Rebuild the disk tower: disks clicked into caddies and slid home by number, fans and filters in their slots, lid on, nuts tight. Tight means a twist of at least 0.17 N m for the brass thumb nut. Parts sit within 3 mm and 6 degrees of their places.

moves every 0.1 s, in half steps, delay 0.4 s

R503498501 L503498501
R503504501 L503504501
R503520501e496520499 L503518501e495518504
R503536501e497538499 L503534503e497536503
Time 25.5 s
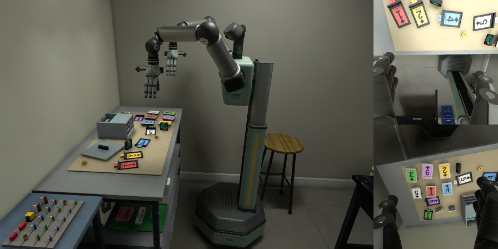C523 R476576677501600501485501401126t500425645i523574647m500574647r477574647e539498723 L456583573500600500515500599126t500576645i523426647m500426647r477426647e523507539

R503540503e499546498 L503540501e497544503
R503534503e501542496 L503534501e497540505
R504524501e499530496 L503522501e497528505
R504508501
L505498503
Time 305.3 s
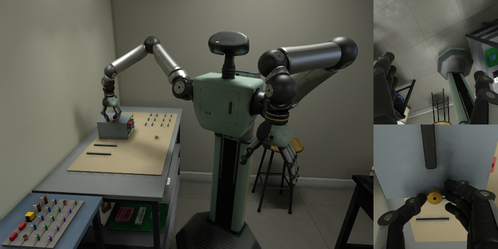C523 R384639606501600500600499499031t500475645i523522646m500524647r477523646e450528621 L559593402500600500417500555126t500576645i523426647m500426647r477426647e619517448

R533498465499498498500
R508498451t500504499
R480500456
R463500476t500499500
R457500503500500500500
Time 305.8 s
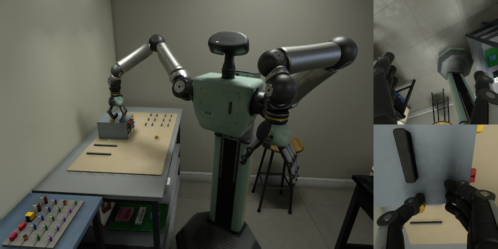C523 R393639610500600500600500499032t500474645i523522646m500524647r477523646e457525625 L559593402500600500417500555126t500576645i523426647m500426647r477426647e619517448

R467500527t500496501
R487498546t500495501
R512498551
R535498539
R548498512
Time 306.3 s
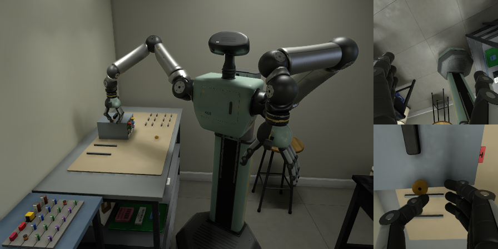C523 R388639601501600500600499500026t500479644i523522646m500524647r477523646e451527622 L559593402500600500417500555126t500576645i523426647m500426647r477426647e619517448

R548498485t500503499
R530498463t500504499
R506498452
R480500456
R460502473t500499501
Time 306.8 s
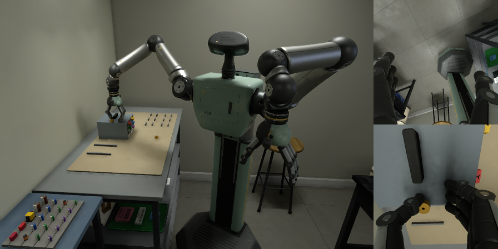C523 R391639611501600500600499499034t500472645i523522646m500524647r477523646e455526624 L559593402500600500417500555126t500576645i523426647m500426647r477426647e619517448

R454500500t500498501
R461500531t500497501
R474498537t500497501
R492498521
R501496504t500499500
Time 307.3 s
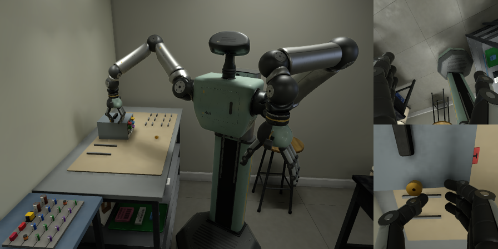C523 R390639601501600500600499500028t500478644i523522646m500524647r477523646e452526622 L559593402500600500417500555126t500576645i523426647m500426647r477426647e618517448

hold
hold
hold
R501498502500452500500
R501498502500404500500
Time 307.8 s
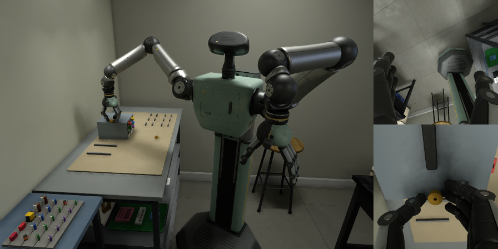C523 R384639606501600500600499500031t500475645i523522646m500524647r477523646e449528621 L559593402500600500417500555126t500576645i523426647m500426647r477426647e619517448

R503496501500386500500
R504496499500386500500
R504498499498384501500
R502500499498384501500
R503498501500386500500
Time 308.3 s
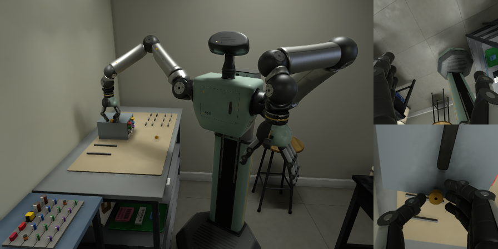C523 R384639606501600500594499534031t500475645i523522646m500524647r477523646e448526618 L559593402500600500417500555126t500576645i523426647m500426647r477426647e619517448

R503498501500388500500
R503496501498386501500
R503496501498394501500
R503496501501434502500
R504498501500476500500
